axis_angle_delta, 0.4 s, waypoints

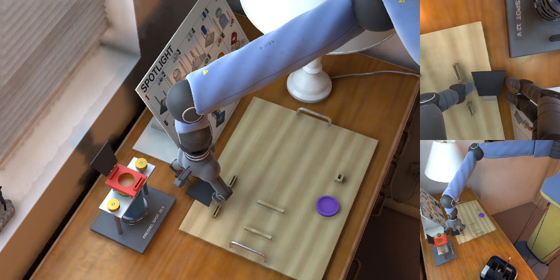R 784 -396 788, -2 -10 -99, 95 -30 1, 61, tips 0 -43 170, 15 41 171, -15 41 171. Base. Camera 406 408 2222, 24 -53 -81, -92 -39 -1

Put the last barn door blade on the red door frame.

position: -0.1 0.1 -0.9; rotation: 0.84 -0.54 0.06 0.4; gripper: 5.4; thumb: 0.0 0.4 -0.7; index: 0.0 -0.5 -0.8; middle: 0.0 -0.4 -0.7
base: 0.0 0.0 0.0
